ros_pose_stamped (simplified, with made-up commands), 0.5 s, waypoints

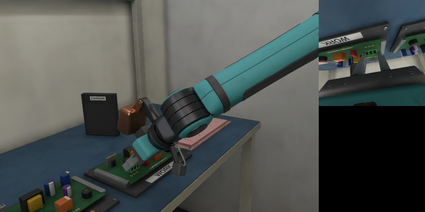R 729 232 58, 69 -19 -70, 26 96 0, 32. Camera 420 795 391, 36 -89 -28, -93 -37 -4
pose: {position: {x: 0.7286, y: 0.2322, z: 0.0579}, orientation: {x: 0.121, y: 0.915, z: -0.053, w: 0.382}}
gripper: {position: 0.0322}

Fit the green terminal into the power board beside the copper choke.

pose: {position: {x: 0.7289, y: 0.2331, z: 0.0438}, orientation: {x: 0.122, y: 0.915, z: -0.053, w: 0.382}}
gripper: {position: 0.0258}
